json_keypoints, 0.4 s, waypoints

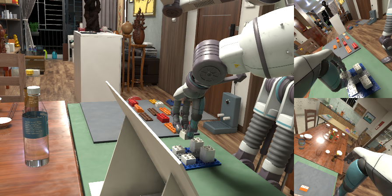R 639 -187 512, 0 0 -100, 100 0 0, 119, tips 21 -14 152, 30 130 154, 6 130 155. L 503 318 98, 0 -2 -100, -18 98 -2, 25, tips 21 -35 153, 33 -81 154, 9 -81 154. Camera 779 1088 398, -19 -95 -25, -98 18 5
{"right": {"points": [639.6, -186.9, 632.4, 569.8, -187.4, 512.6, 708.8, -187.2, 512.2], "thumb": [21.3, -13.6, 151.9], "index": [30.0, 129.6, 153.6], "middle": [5.7, 130.3, 154.5]}, "left": {"points": [502.7, 320.2, 218.2, 499.0, 339.9, 97.7, 507.3, 295.3, 98.7], "thumb": [21.4, -35.3, 152.8], "index": [33.2, -81.4, 154.4], "middle": [8.6, -81.0, 154.2]}}

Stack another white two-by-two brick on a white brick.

{"right": {"points": [639.7, -186.9, 633.4, 570.0, -187.5, 513.6, 709.0, -187.4, 513.3]}, "left": {"points": [502.3, 353.1, 188.8, 500.0, 365.8, 68.5, 505.7, 335.9, 69.1], "thumb": [24.1, -63.5, 142.9], "index": [31.6, -66.7, 150.2], "middle": [8.1, -66.3, 149.1]}}
